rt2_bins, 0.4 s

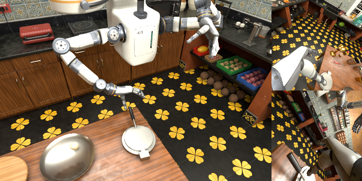R 293 -166 148, 43 35 -83, -7 93 35, 96, tips 15 -12 123, 21 106 124, 4 106 125, -13 107 122, -28 104 102. L 446 85 501, 26 -74 -62, -78 -54 32, 96, tips 15 12 123, 21 -106 124, 4 -106 125, -13 -107 122, -28 -104 102. Camera 956 -499 867, -67 35 -65, 45 89 1

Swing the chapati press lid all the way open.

0 111 114 104 121 164 101 0 128 128 128 128 128 128 128 128 128 128 128 128 128 128 128 128 128 128 128 128 128 0 128 128 128 128 128 128 128 128 128 128 128 128 128 128 128
